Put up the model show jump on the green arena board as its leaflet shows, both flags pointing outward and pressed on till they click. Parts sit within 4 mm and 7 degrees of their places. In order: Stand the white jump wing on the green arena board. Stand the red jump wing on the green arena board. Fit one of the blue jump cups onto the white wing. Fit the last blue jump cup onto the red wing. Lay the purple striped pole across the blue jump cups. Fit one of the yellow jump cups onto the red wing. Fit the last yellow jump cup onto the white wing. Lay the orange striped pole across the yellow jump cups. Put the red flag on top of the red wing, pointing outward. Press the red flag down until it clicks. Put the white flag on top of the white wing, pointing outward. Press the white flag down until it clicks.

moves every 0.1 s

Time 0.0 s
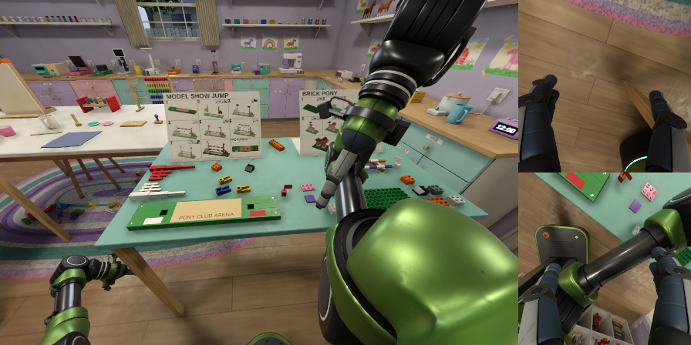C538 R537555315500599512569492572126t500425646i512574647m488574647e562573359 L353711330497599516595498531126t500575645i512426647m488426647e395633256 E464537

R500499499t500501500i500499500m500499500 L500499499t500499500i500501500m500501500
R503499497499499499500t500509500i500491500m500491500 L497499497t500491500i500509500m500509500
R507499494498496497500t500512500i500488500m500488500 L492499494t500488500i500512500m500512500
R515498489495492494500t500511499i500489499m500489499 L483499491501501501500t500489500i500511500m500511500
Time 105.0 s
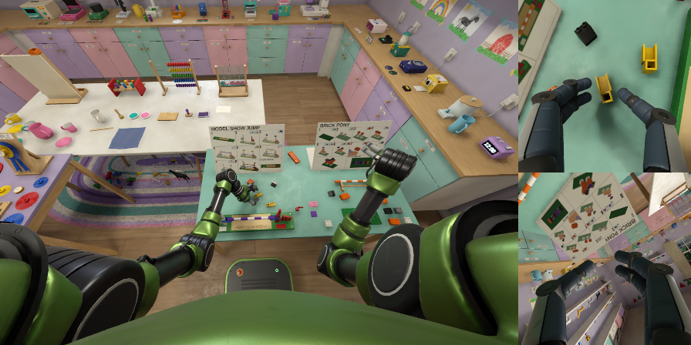C559 R610636356509554584414462534029t500476646i512522647m488522646e559657259 L493726351553579531524522405036t500527646i512474647m488474646e445654268 E498558

L499511499
L500505499
hold
L500500499
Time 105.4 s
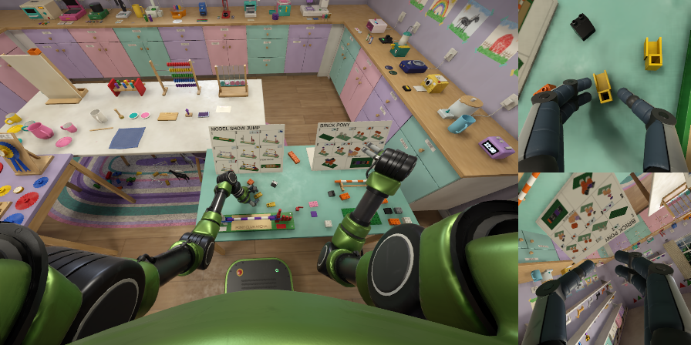C559 R610636356509554584414462534029t500476646i512522647m488522646e559657259 L493729350553579531524522405036t500527646i512474647m488474646e445654268 E498558

hold
hold
Lt500492501m500505501
hold
Lt500492500m500505501
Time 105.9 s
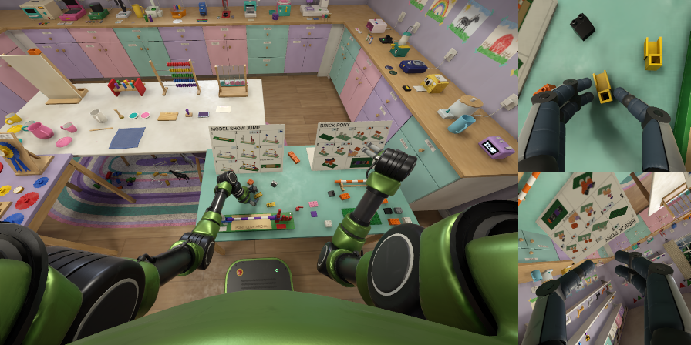C559 R610636356509554584414462534029t500476646i512522647m488522646e559657259 L493729350553579531524522405028t500521646i512474647m488478647e445654268 E498558

Lt500492499m500506500
Lm500507500
Lm500507499
Lm500507499
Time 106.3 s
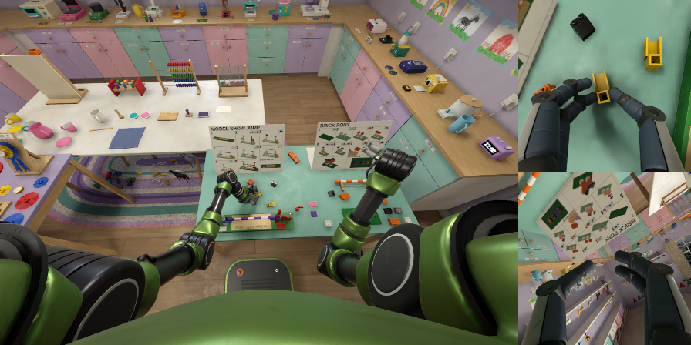C559 R610636356509554584414462534029t500476646i512522647m488522646e559657259 L493729350553579531524522405019t500515646i512474647m488484647e445654268 E498558

Lm500507499
Lm500507499
Lt500498499m500508498
Lt500496499m500509497
Lt500495499m500510496
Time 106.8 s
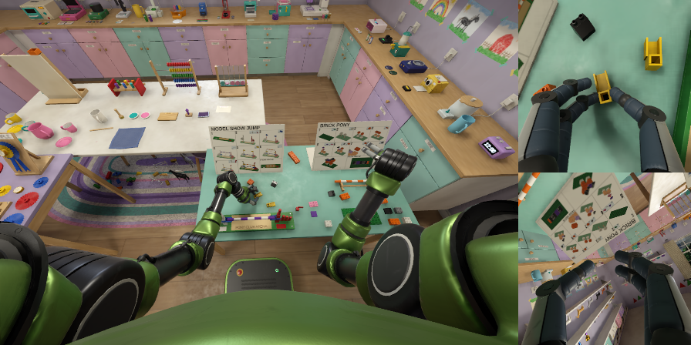C559 R610636356509554584414462534029t500476646i512522647m488522646e559657259 L493729350553579531524522405018t500515646i512474647m488487647e445654268 E498558

Lt500494498
L499499499
L499496499
L499492499
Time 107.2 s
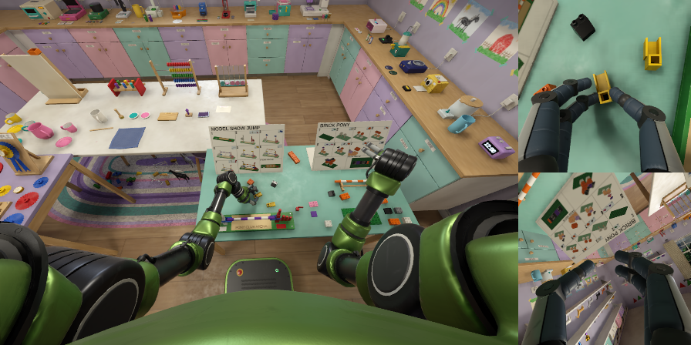C559 R610636356509554584414462534029t500476646i512522647m488522646e559657259 L492728350553579531524522405017t500515646i512474647m488488647e445654268 E498558

L500485499
L500481499
L500481499
L499485499
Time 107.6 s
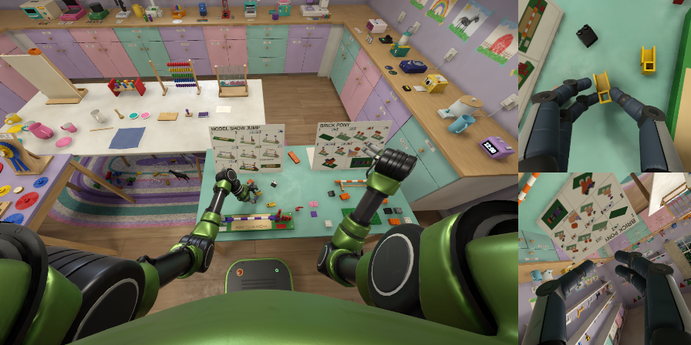C559 R610636356509554584414462533029t500476646i512522647m488522646e559657259 L493722350553579531524522405017t500515646i512474647m488488647e445654267 E498558

L499491499
hold
hold
hold
L500495499502500500500
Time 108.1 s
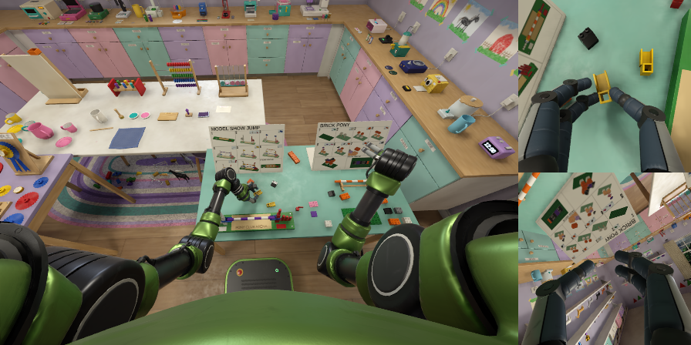C559 R610636356509554584414462534029t500476646i512522647m488522646e559657259 L492721350553579531524522405017t500515646i512474647m488488647e445655266 E498558

L500491499503500499500
L500486498505500499500
L499483498506500499500
L499483498506500499500
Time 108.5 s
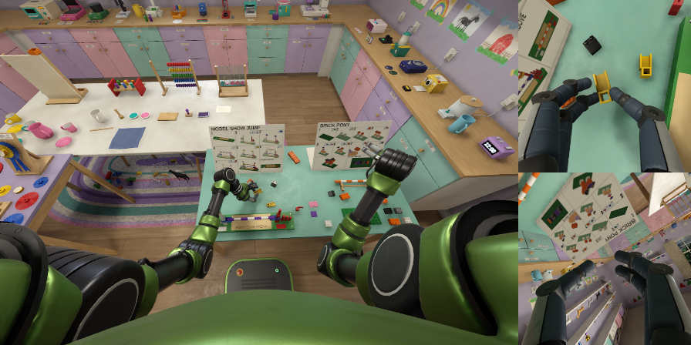C559 R610636356509554584414462533029t500476646i512522647m488522646e559657259 L492716350553576536524527407017t500515646i512474647m488488647e445655263 E498558

L499486499505500499500
L500492499
hold
hold
hold
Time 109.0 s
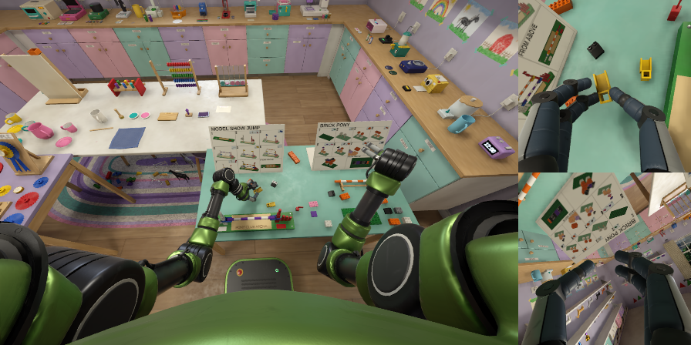C559 R610636357509554584414462534029t500476646i512522647m488522646e559657259 L493713350554575539524530408017t500515646i512474647m488488647e444656260 E498558

L499499499
B500497500
B499491500
B499484500
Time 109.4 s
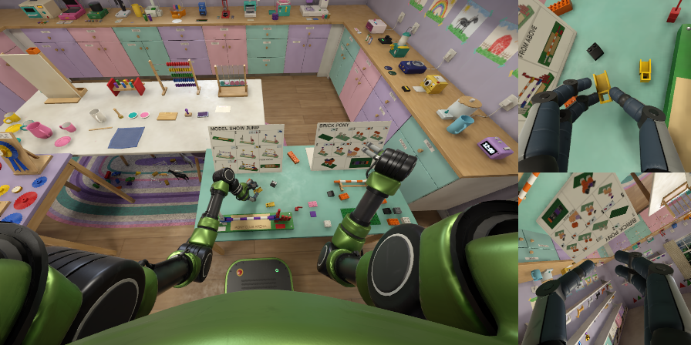C559 R611636356509554584414462534029t500476646i512522647m488522646e559657259 L493713350554575539525530408017t500515646i512474647m488488647e445656260 E498558

B499477500
B499471500
B498465500
B497459500
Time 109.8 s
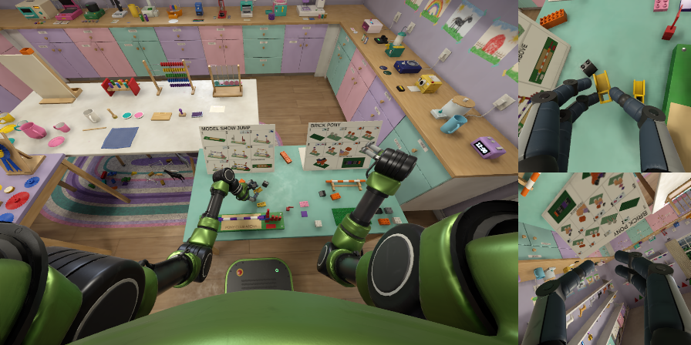C559 R610636356509554584414462534029t500476646i512522647m488522646e557657259 L493713350554575539524530408017t500515646i512474647m488488647e442656260 E498558

B497454501
B497450501
B497446500
B497442500
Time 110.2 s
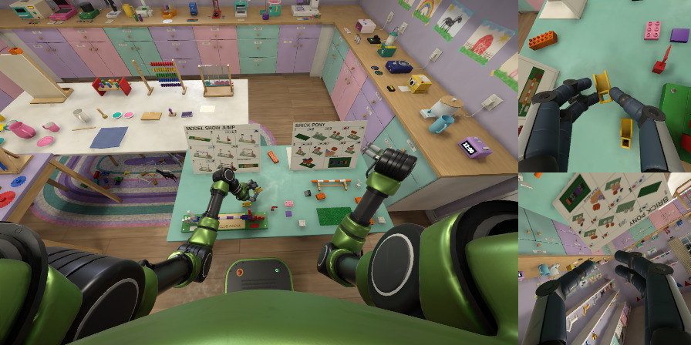C559 R610636356509554584414462534029t500476646i512522647m488522646e556657259 L493713350554575539524530408017t500515646i512474647m488488647e442656260 E498558

B497439500
B497436500
B496434500
B496433501
